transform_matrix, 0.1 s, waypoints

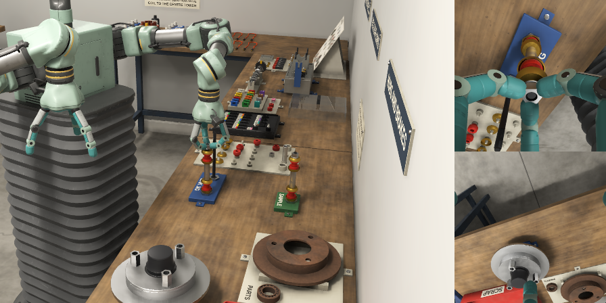R 383 -370 284, 0 0 -100, 55 84 0, 142, tips 0 -82 147, 71 41 147, -71 41 147. L 521 38 155, 0 0 -100, -28 -96 0, 12, tips 0 15 132, 11 -7 132, -11 -7 132. Base. Camera 1246 -1190 776, -43 81 -40, 87 49 3
right matrix: -0.838 0.546 0.004 0.383 0.546 0.838 0.000 -0.370 -0.004 0.002 -1.000 0.284; gripper: 0.142; thumb: 0.000 -0.082 0.147; index: 0.071 0.041 0.147; middle: -0.071 0.041 0.147
left matrix: 0.960 -0.280 -0.004 0.521 -0.280 -0.960 -0.001 0.038 -0.004 0.002 -1.000 0.155; gripper: 0.012; thumb: 0.000 0.015 0.132; index: 0.011 -0.007 0.132; middle: -0.011 -0.007 0.132
base: 0.000 0.000 0.000

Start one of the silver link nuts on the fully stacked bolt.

right matrix: -0.838 0.546 0.006 0.383 0.546 0.838 -0.002 -0.370 -0.006 0.002 -1.000 0.283
left matrix: 0.612 -0.791 -0.003 0.522 -0.791 -0.612 -0.005 0.037 0.002 0.006 -1.000 0.156; gripper: 0.000; thumb: 0.000 0.009 0.129; index: -0.001 -0.001 0.123; middle: 0.001 -0.002 0.122
base: 0.000 0.001 0.000
